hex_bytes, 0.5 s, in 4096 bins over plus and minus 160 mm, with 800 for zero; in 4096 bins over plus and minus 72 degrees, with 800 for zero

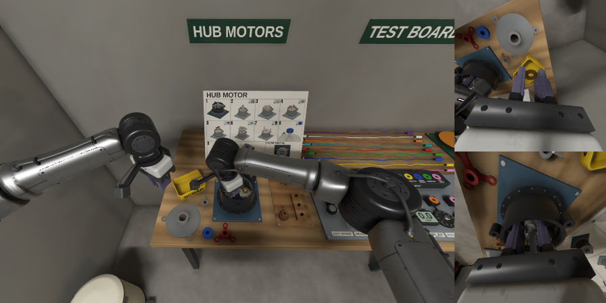R 11 513 326, 13 99 7, -49 1 87, 24. L -190 426 297, 0 100 0, -86 0 51, 19. Base. Head 0 46. Camera 610, 0 72 70, 100 0 0

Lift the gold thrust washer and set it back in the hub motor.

6B679A4EC7FE80A783BD87D07C67BB800800815FFF800800800800800
